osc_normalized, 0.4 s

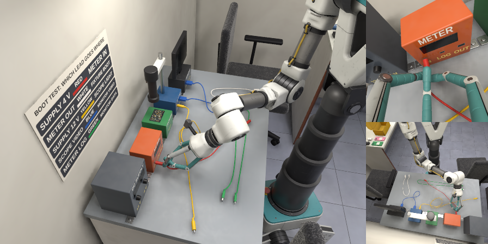R 589 25 842, 70 -15 -70, -70 -35 -62, 9, tips 0 -3 198, 1 9 194, 18 -10 179. Base. Camera 625 592 1635, -12 -69 -71, -99 16 0

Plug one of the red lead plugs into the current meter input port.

[0.025, -0.012, 0.004, 0.000, 0.000, 0.000, 1.00, 0.000, 0.000, 0.000, 0.000, 0.000, 0.000, 0.000, 0.000, 0.000, 0.000, 0.000, 0.000]
